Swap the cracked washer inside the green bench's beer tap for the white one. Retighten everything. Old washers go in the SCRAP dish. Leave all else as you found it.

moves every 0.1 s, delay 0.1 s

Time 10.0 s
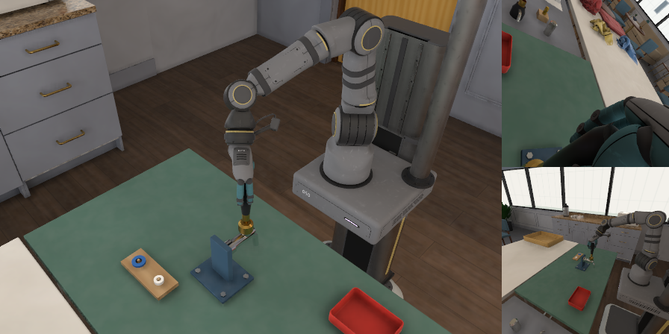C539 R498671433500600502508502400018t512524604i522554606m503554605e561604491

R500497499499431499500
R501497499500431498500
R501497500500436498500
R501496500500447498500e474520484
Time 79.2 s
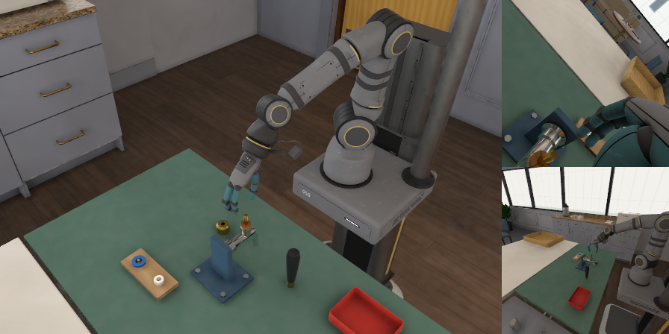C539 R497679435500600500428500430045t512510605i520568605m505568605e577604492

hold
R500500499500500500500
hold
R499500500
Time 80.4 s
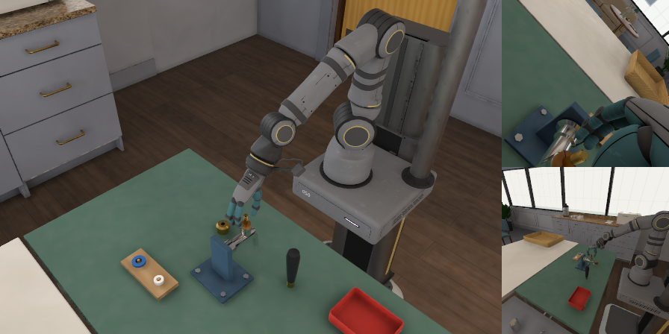C539 R498689433500600500427500432035t513517605i520564605m505564605e571603492

R499506500t500504500i500495500m500495500
Rt500504500i500495500m500495500
Rt500504500i500495500m500495500
Rt499504500i500495500m500495500
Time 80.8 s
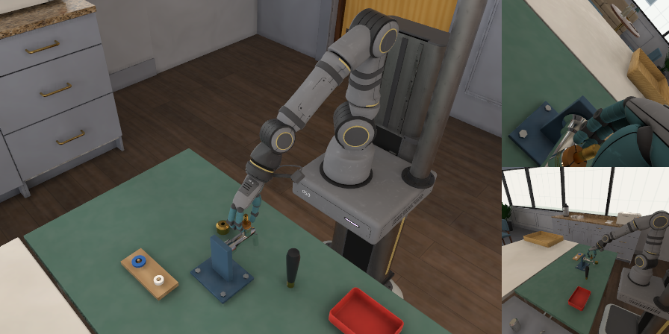C539 R498693433500600500427500432025t513521605i520558605m505558605e568603492

Rt499504500i500495500m500495500
Rt500499500i500495500m500497500
R499498500m500501500
R499490500t501506498i500499499m500498499
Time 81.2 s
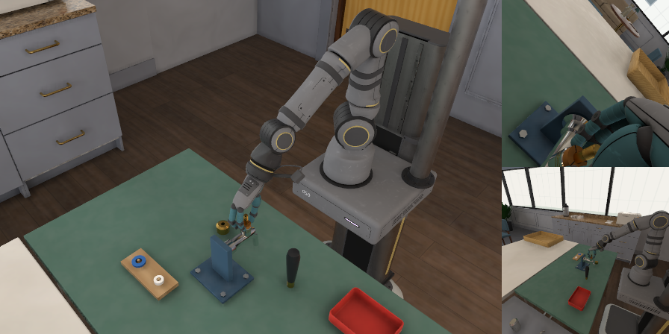C539 R498693433500600500427500432018t513523605i520553606m505554606e568603492

R499481500t501511497i499498499m500496498
R500472500t500508499m500497499
R501469499t500507499i499496499m500496499e524502496
R506472495
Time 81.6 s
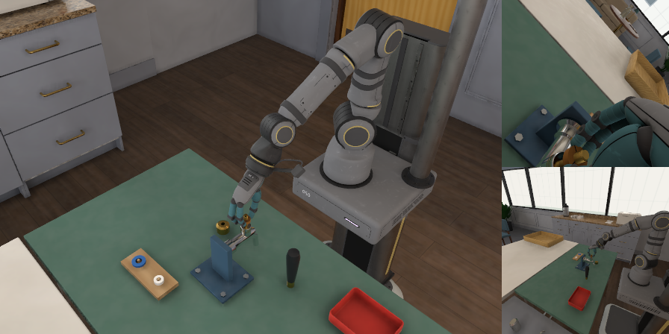C539 R498686433500600500427500432017t513524604i520553605m505554605e574604492

R514477489t500507498
R528486478m500496498
R542492467500499500500
R553499459
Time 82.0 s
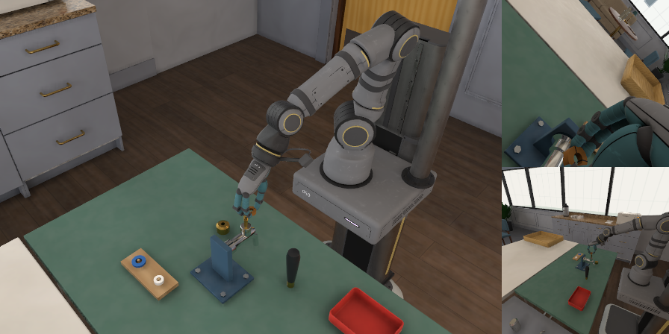C539 R503679430500600500426500432016t513524604i520553605m505554606e581605490

R559503455500498500500t500508498m500495498
R561509454t500509497i500496498e530513488
R561515454500498499500t501511497i500495498e523511488
R559523455e512508487
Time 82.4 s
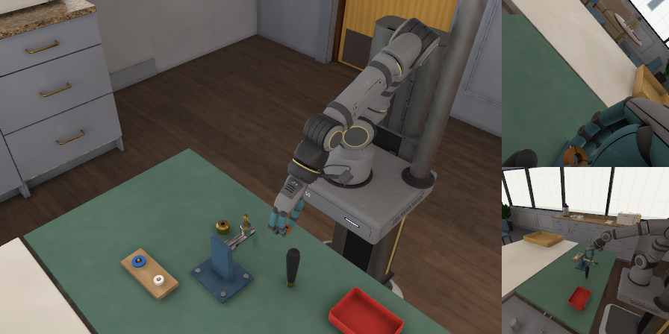C539 R525680413499600500428500431016t512524604i520552605m505554605e594609486

R557528456i499496499m499494498e506507484
R555535458499498499500e508510478
R553540459e516517471
R549545463e523524468
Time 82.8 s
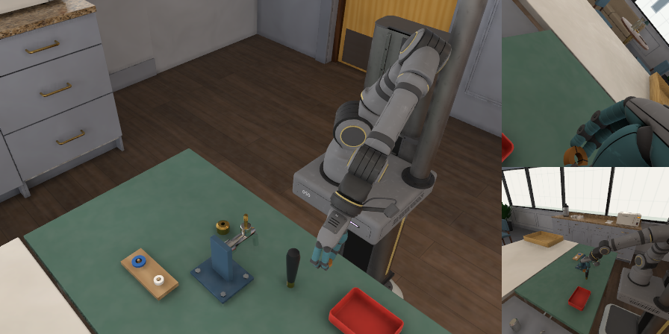C539 R545690397500600501429500430016t513525604i520552605m505554605e598613479

R543546468
R530542478500499499500
R517534487
R506520494
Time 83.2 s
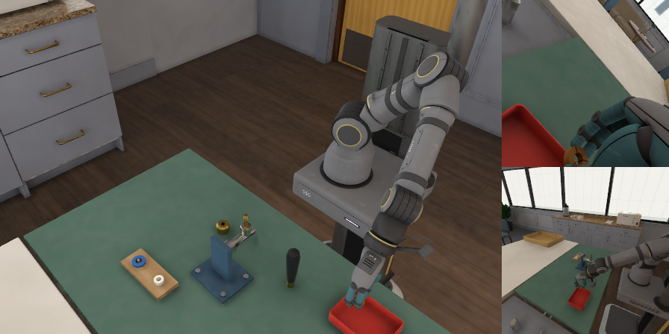C539 R558704388500600501429500429016t513525604i520552605m505554605e604621471

R501509498t500508498m500495498
Rt500506498i500497499m501496498
hold
hold
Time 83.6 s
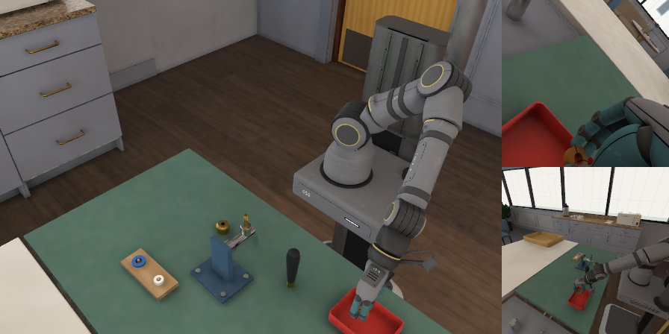C539 R560709386500600501430501429016t513524604i520552605m505554605e605623468

R504503504
R507509508
R508519508
R504527505
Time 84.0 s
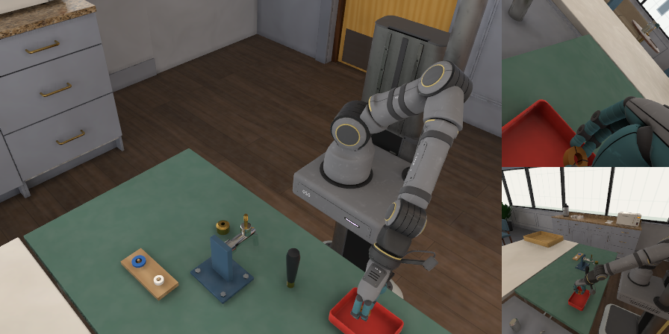C539 R561711387500600500430501429016t513524604i520552605m506553605e606623469

R501527502
R499522501499500500500
R499513501
hold
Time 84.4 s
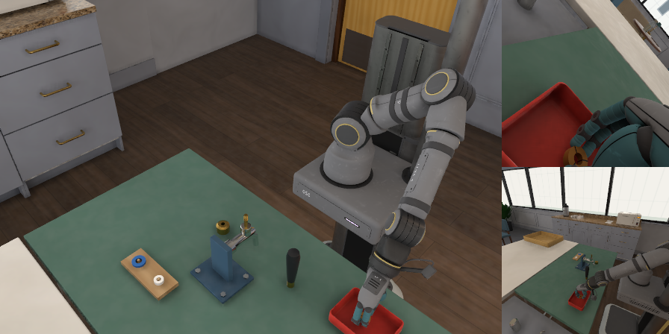C539 R563719388500600500430500429016t513524604i520552605m506553605e607627466

hold
hold
hold
hold
Re495497499
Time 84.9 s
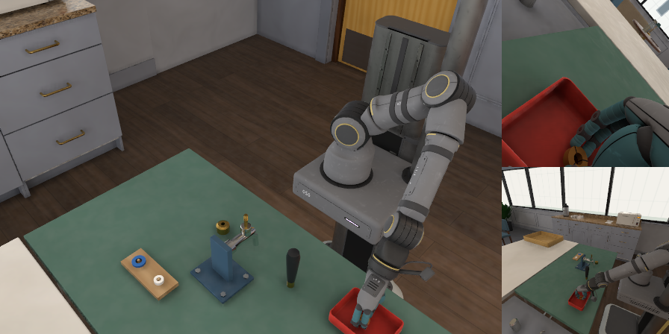C539 R563721388500600500430500429016t513524604i520552605m506553605e608627465

Rt501505499i499499500m499497499
Rt500502500i500499500m500499500
Rt500499500i500501500m500501500
Rt500499500i500501500m501502500
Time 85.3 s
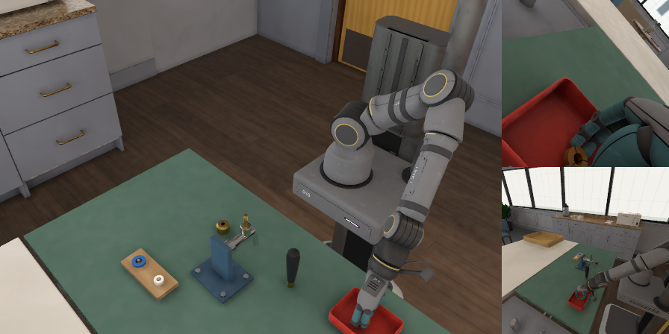C539 R563721388500600500430500429017t513523604i520552605m505554605e606626465

R499497500t500498500i500502500m500502500
R499487500t500498500i500503500m500503500
R498474501t500494500i500508500m500507500
R492456502500503500500t500493500i500509500m500508500e495483519
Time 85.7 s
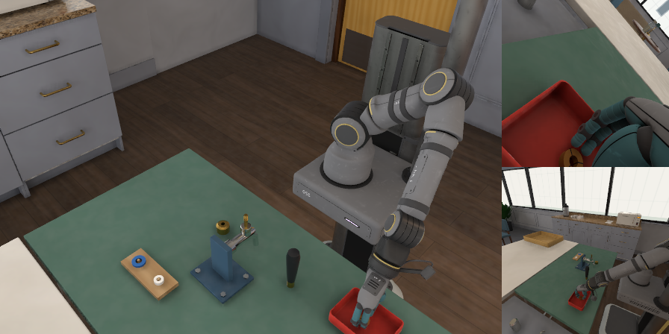C539 R563718388500600500430500429022t513521604i520555605m506557605e606626466

R484443503500507500500e491480522
R472437505500512500500i500504500e486479520
R461437508501516500500
R450443511501518500500
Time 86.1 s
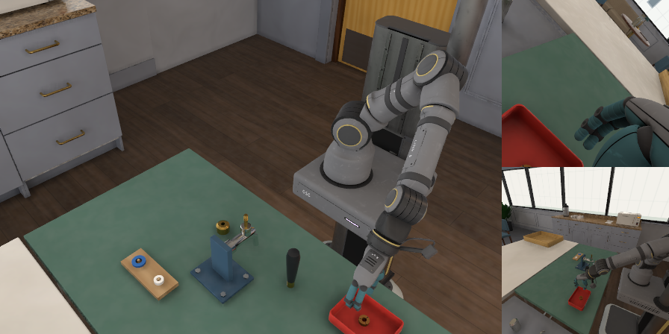C539 R557699389500600500424500435036t512515604i520563605m506564605e603619473

R442450513500519500500
R434461514500520500500
R429471515500519500500
R425482516501518500500
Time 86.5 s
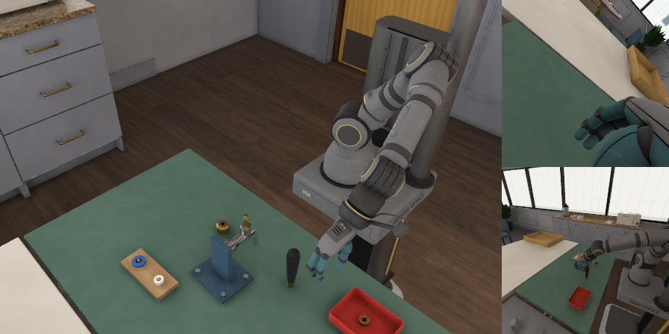C539 R533682394501600500410500457037t512515604i520563605m506564605e596615472

R423490516500517501500
R422496516500517501500
R422499516500517501500
R423500517500517500500
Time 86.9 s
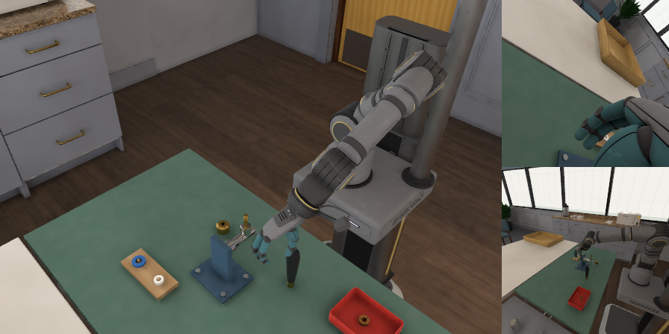C539 R510679399500600500403500474037t512515604i520563605m506564605e589616465

R422501517500517500500
R423505517500517500500
R423510517500517501500
R426520516499518501500
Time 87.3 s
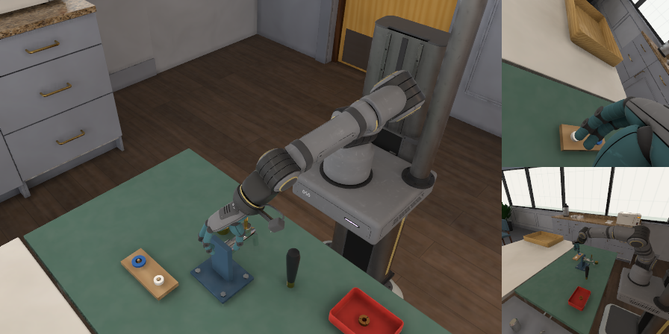C539 R484680405501600501400501495037t512515604i520563605m506564605e576621454

R429530515499519501500
R435542514499519500500
R443551513500518500500
R453557511500517500500
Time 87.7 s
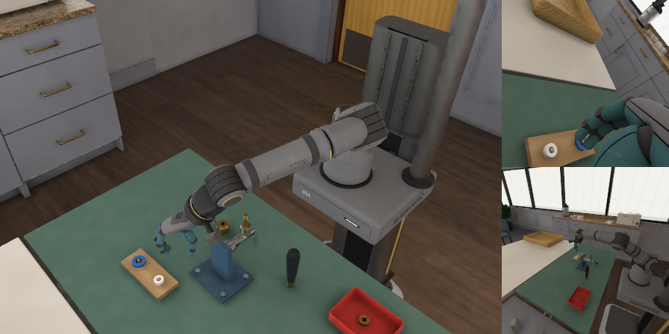C539 R460691410501600500401501517037t512515604i520563605m506564605e558633444

R463558508500515501500
R476549505499511501500
R487537503
R495520501
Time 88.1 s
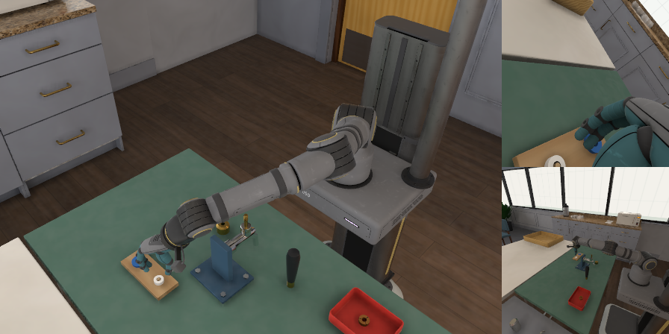C539 R447711413500600500406500534037t513515604i520563605m506564605e542651440

R499509501
hold
hold
hold
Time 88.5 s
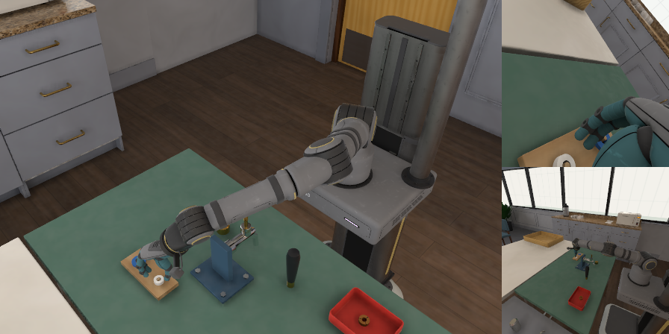C539 R447713413500600500406500534037t512515604i520563605m506564605e542652440

R500505502
R500511504500501500500t500503500i500498500m500497500
R501516504t500505500i500496500m500495500
R501516502t500505500i500496500
R500511501t500504500i500496500m500495500
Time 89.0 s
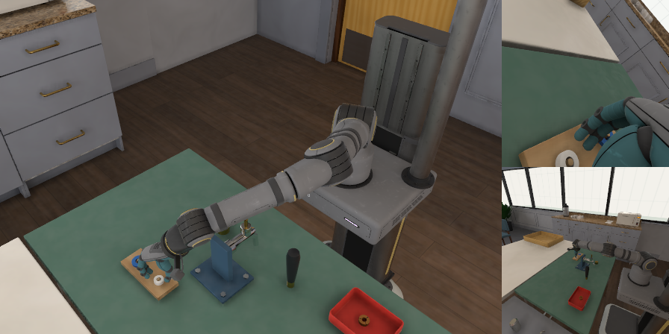C539 R447716414500600500406500535033t513517604i520562605m506562605e542654440

Rt500504500i500496500m500495500
Ri500496500m500495500
Rt500504500i500496500m500495500
Rt500504500i500496500m500495500
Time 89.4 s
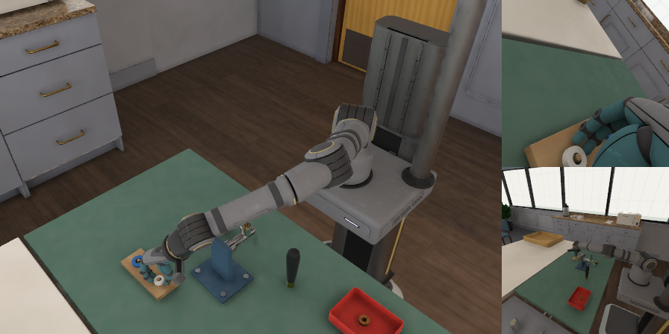C539 R447719414500600500406500535024t513520604i520557605m506556605e542655440

Rt500504500i500496500m500495500
Rt500502500i500496500m500501500
R500500500t500499500i500496500
R500491500t500502499i499500500m499498499
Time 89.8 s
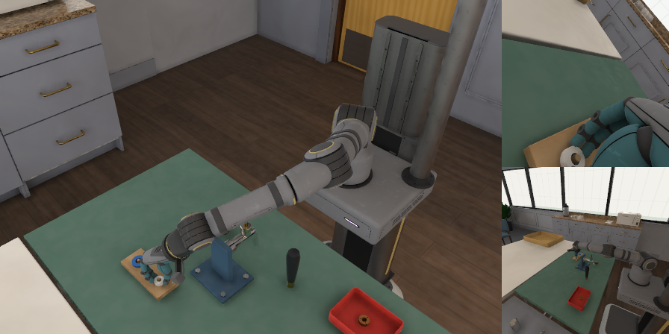C539 R447719414500600500406500535019t513522605i520553605m506553606e542655440

R501479501500498500500t500507498i499498499m499495498
R506461503500492500500t501513497i499496499m499493498e511468505
R513447505500485500500t501511498e520453509
R522438509500477500500i499496499e529438518
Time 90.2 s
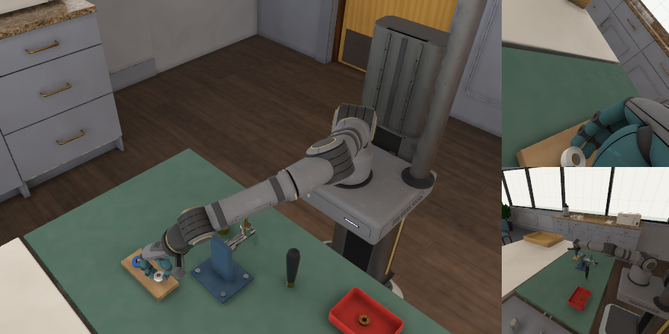C539 R448713414500600500405500532017t513523604i520552605m505552605e544651440

R530435512500472500500t500511497i499495498m500493498e533431529
R539439516500467500500t500513497i499494498
R547445519501465500500t500513496m500493497
R556456523501464500500
